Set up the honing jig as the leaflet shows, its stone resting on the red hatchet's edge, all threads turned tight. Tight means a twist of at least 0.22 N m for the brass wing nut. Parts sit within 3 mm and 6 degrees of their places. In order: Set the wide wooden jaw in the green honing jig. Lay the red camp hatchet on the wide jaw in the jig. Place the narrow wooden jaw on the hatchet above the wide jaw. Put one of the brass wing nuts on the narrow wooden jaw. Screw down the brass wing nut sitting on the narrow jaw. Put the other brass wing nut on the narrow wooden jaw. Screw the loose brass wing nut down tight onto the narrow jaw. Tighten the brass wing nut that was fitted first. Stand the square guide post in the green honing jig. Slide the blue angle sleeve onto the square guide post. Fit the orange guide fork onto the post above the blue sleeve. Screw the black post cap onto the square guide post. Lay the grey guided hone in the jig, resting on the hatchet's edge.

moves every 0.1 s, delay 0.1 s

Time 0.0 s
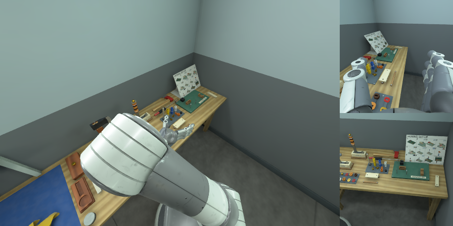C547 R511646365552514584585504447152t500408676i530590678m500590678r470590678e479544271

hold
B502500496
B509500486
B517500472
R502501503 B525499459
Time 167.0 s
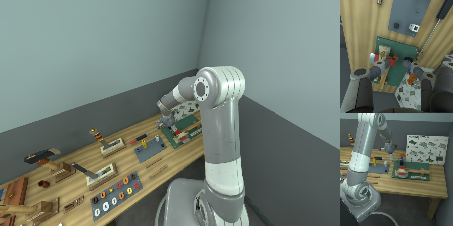C547 R495681379506599511425497566032t500471676i530622660m500527678r470624657e527542314

R493508485497467501500
R492513487497467501500
R490518488497467502500
R488523489496467501500
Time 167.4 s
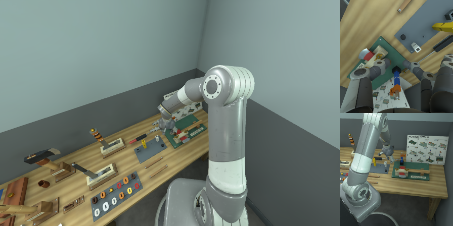C547 R491685373499600508402498520033t500471676i530622660m500527678r470624657e534543315

R488527491497467500500
R487530492497468500500
R487531492497468500500
R488531494497470500500
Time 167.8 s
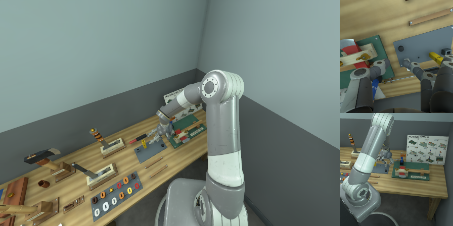C547 R486698369496600502405497470033t500471676i530622660m500527678r470624657e536551325

R489530495498474500500
R493525496499484501500
R497518497500494501500
R499509499500498500500
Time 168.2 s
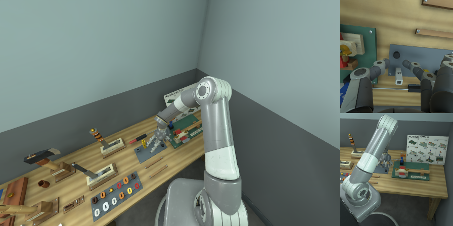C547 R482710367496600497419496441033t500471676i530622660m500527678r470624657e535562334

R500503500
hold
hold
hold
hold
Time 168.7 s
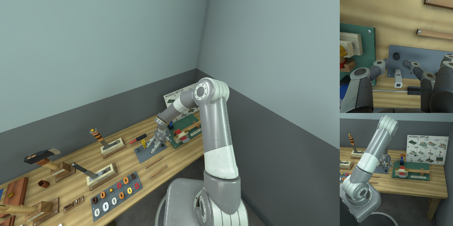C547 R481712367497600498420496440033t500471676i530622660m500527678r470624657e534564336

hold
R500506500
R499512499500501500500
R499516499
R499517499
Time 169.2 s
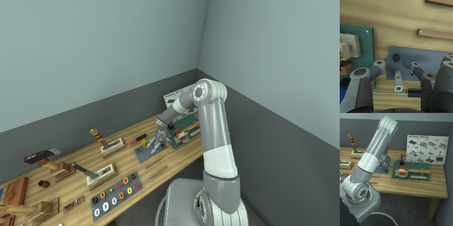C547 R481715366497600497420496441033t500471676i530622660m500527678r470624657e533566337

R499515499
R499511500
R500506499
hold
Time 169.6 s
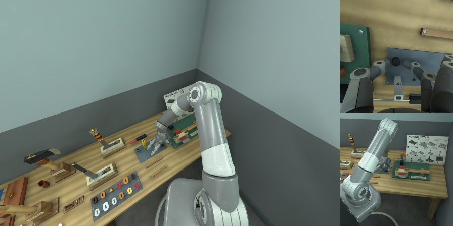C547 R481721366497600497419496441033t500471676i530622660m500527678r470624657e531570339

Rt500499500
Rt500504500i500503497m500496500
Rt500505500m500495500
R500500500t500505500m500495500
Rt500505500m500495500
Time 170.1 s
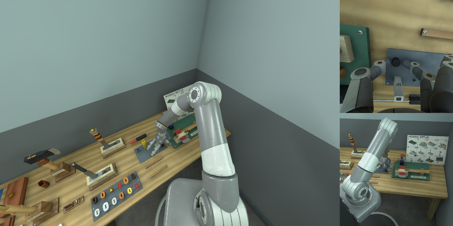C547 R481721366497600498419496441028t500473676i530621660m500525678r470624657e530570339

Rt500500499m500495500
Rm500495500
Rm500495500
Rt500504499m500497499
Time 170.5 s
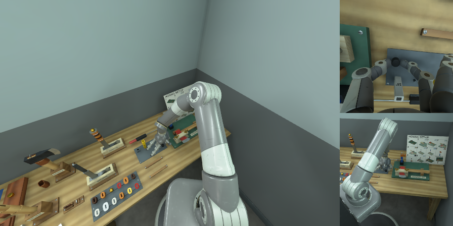C547 R481721366497600498419496441022t500474676i530621660m500520678r470624657e530570339

Rt500508498i500501499m500493497r500496504
Rt500512497i500497502m500488495r500493506
Ri500493505m500488495r500493506
Rt500511497i500493505r500492506
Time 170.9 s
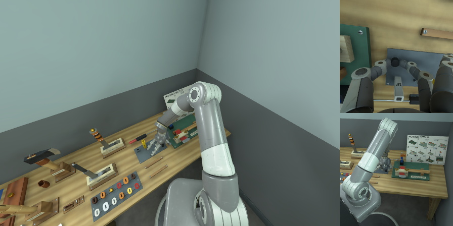C547 R481721366497600498419496441019t500474676i530619662m500517677r470622660e530570339

Ri500496503r500492506
Ri500499501r500492506
Rr500492505
R499499500i500501499r500492505
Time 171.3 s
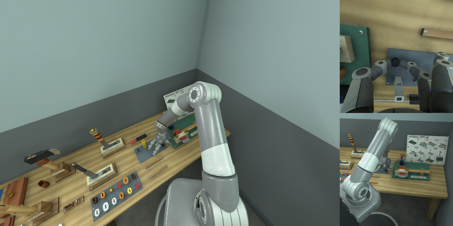C547 R481721366497600498419496441019t500475676i530607671m500517677r470612667e530570339

R499490500r500492505
R500478502500503501500r500492505
R505468511500513500500i500497502r500493504
R509463521499524500500i500495503
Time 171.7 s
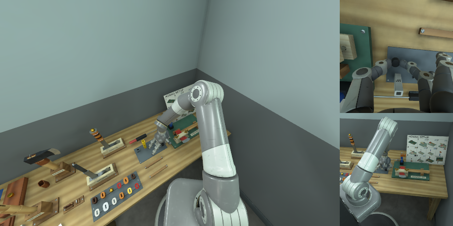C547 R481718366496600498419496441018t500476676i530608670m500517677r470604672e532567337

R511462527499530500500
R511465529500532500500i500498501m500487495r500498501
R511471530500533500500i500498501
R511476530499534500500
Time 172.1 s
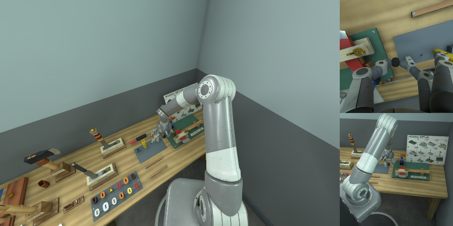C547 R485700377495600500402495481018t500476676i530603673m500518677r470598675e536558331

R512478530499534500500
R512477530500533500500i500498501
R512475530500533499500
R511472530500533499500
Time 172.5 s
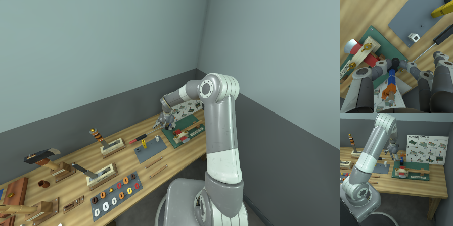C547 R491690391495600501406495533018t500476676i530602673m500518677r470598676e536556329

R511471530500533500500
R511471529500533500500i500498501
R511472528500531500500
R510477525501527500500
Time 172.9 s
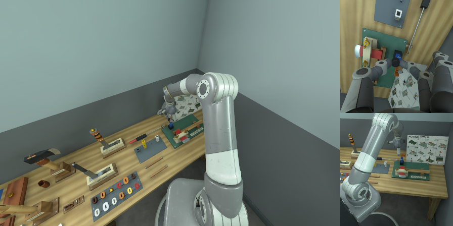C547 R496677404497600503435496576018t500476676i530601674m500518677r470598676e534554328

R507490517501519500500
R504503509500511500500
R501506504
hold
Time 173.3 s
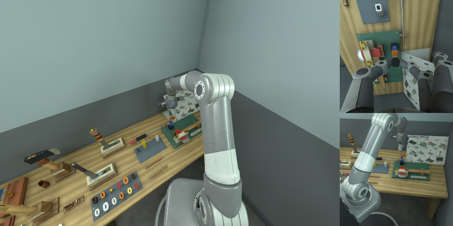C547 R499672412498600504461496592018t500476676i530600675m500518677r470598676e532556329

R500500499501500499500
R501500499
hold
hold
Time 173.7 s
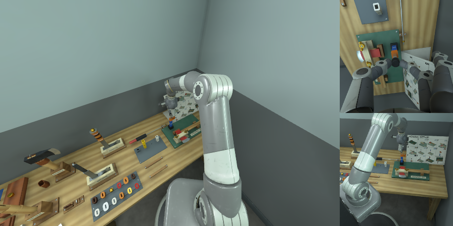C547 R499673412498600504462495592018t500476676i530600675m500518677r470598676e531556329

hold
hold
hold
R500505500t500514495m500481492
R500510499t500515494i500499500m500480491e504505505
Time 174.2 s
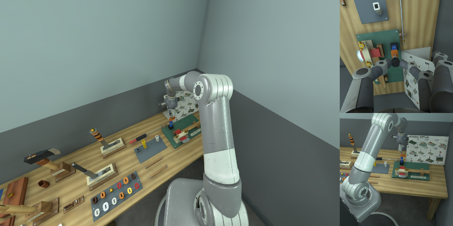C547 R499673412498600504462495592018t500476676i530600675m500518677r470598676e531556329

R500511499t500516494m500479491e505505505
R501508499499500501500i500499500e502504503
R500506499t500515495i500497501m500478491
R500504500
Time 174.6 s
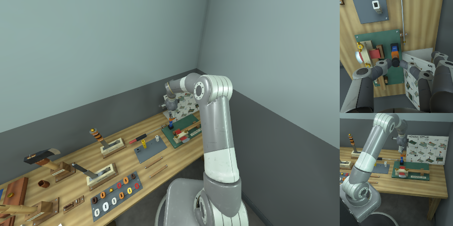C547 R499677412498600503462496592017t500477675i530598675m500518677r470598676e532557331

R500503500500504500500i500497501
R500502500500509500500
R499502500500511500500
R500502500500512500500
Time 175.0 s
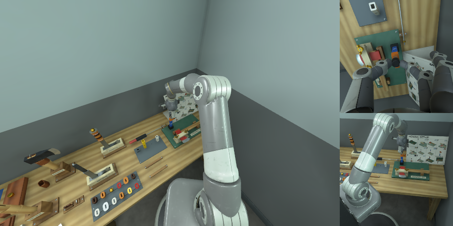C547 R499678412498600504470496595017t500477675i530595676m500518677r470598676e532558331

R501502500500512500500
R500502500500511500500
hold
R500502500500502499500
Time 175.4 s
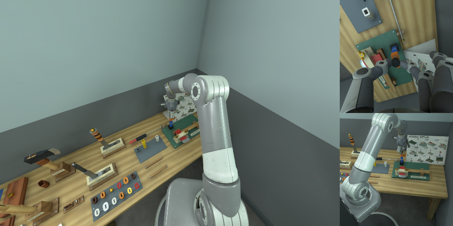C547 R499678412499600504486496599017t500477675i530595676m500518677r470598676e530558330

hold
hold
R501502500500508500500
R501502500500516500500
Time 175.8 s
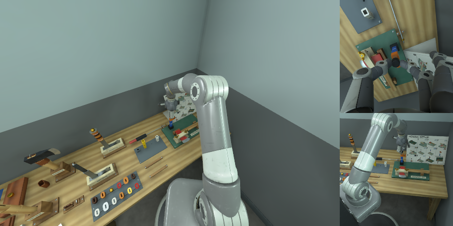C547 R499678412499600504486496599017t500477675i530595676m500518677r470598676e529558330

R500503500500518500500
R500503500500518500500
R500502500500519500500
R500503500500517500500
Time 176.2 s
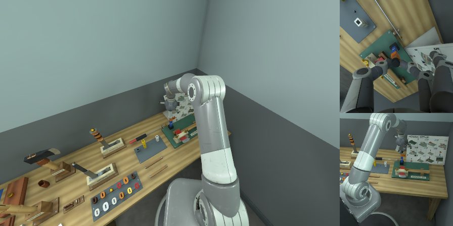C547 R499678412500600504515496599017t500477675i530595676m500518677r470598676e526557330

R500503500500510500500
hold
hold
hold
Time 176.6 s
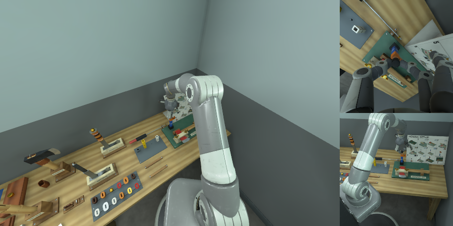C547 R499678412501600504528496596017t500477675i530595676m500518677r470598676e525557329

R500503499499508500500
R500503499499516500500
R500503500500518500500
R500502500500519500500
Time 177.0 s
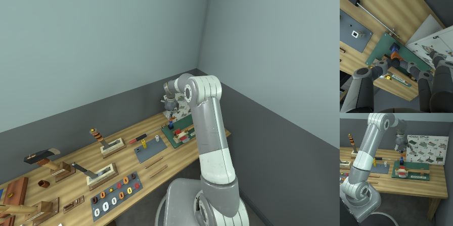C547 R499678412501600504542496591017t500477675i530595676m500518677r470598676e523557329

R501502499500519500500
R500503499500517500500
R501502500500510499500
R500502500
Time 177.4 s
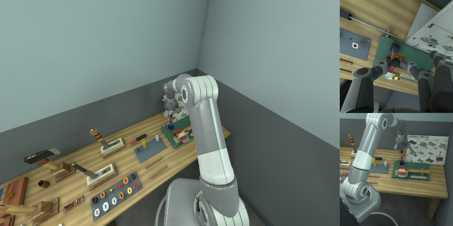C547 R499678412502600503564496577017t500477675i530595676m500518677r470598676e521557329

R500502500500501500500
hold
R501502499500501500500
R500502499499507500500
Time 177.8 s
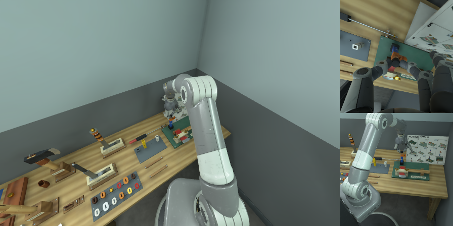C547 R499678412502600504565496576017t500477675i530595676m500518677r470598676e520558328

R500502500499515500500
R500502500500518500500
R500501499500518500500
R500500499500518500500
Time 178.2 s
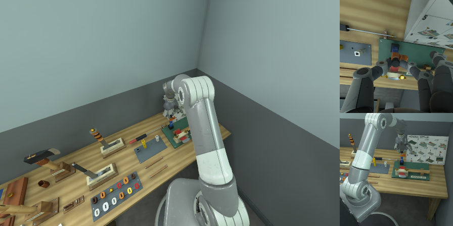C547 R499678412503600502580496560017t500477675i530595676m500518678r470598676e518558328

R501499500500517500500
R500500501500510500500
R500500501
hold
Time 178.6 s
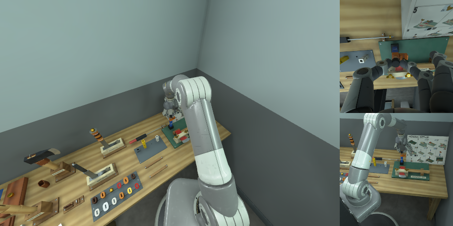C547 R499678412503600501590496544017t500477675i530595676m500518678r470598676e516559328

hold
R500500500500492500500t500512496m500482493r500499500
R500501500500483500500t500509497m500486495
R500501500500480500500t500508498m500488496r500499500
R500501500500480500500t500507498m500490497r500498501
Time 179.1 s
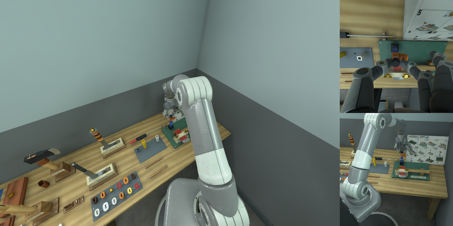C547 R499678412503600502583496555018t500477675i530595676m500518678r470596676e517558328

R501500500500481500500t500506498m500491497
R500500500500484500500t500505498m500492497
R500500500500490500500
R500500499500498500500i500501500m500493497r500501499
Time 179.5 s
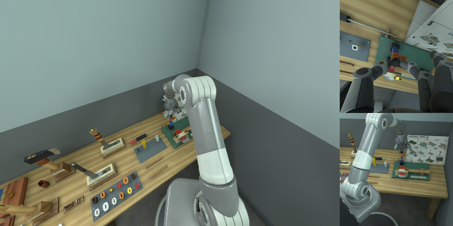C547 R499679412503600503564496577018t500477676i530595676m500519678r470595677e520558329

R500500500500509500500i500502499r500502498
R500500500500517500500t500505499i500503499m500493498r500504498
R500500500500519500500t500504499i500504498m500493498r500504498
R500500500500517500500r500504498
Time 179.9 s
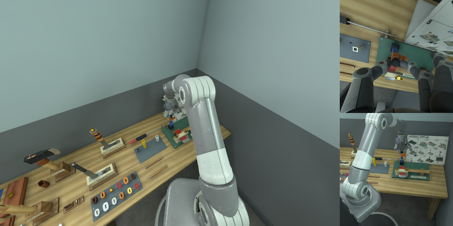C547 R499679412503600503572496570019t500477676i530596676m500519678r470596675e519558329

R500500500500510500500i500503498
Rr500502499
Ri500502499r500502499
Ri500502499
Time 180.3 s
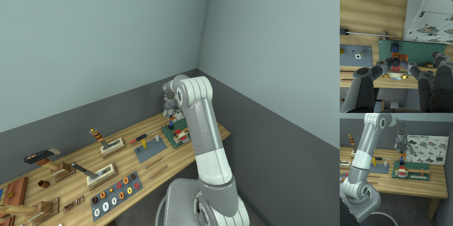C547 R499679412503600502582496557019t500476676i530600673m500519678r470600673e517559328

Rt500506498i500503499m500490497r500503499
Rt500513495i500503498m500480492r500504498
R500501499t500520492i500501500m500470486r500501500
R500503499t500522491i500496502m500468484r500496502
R500504500i500494503r500494503
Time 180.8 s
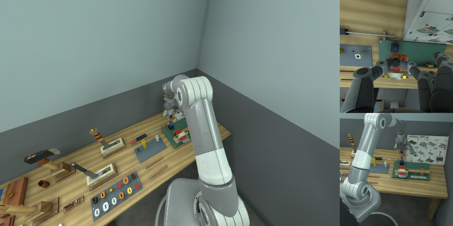C547 R499679412503600502582496557017t500477675i530603672m500518678r470604672e517559328

R500506500i500494503
R500508500i500495502r500495502
R500510499
R500511499
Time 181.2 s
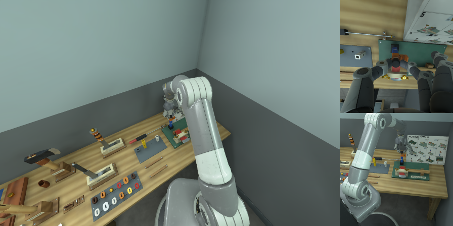C547 R499680413503600503582496557016t500478675i530596675m500518677r470597675e517559329

R500511499
hold
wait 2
R501507499
R501503499e504500502
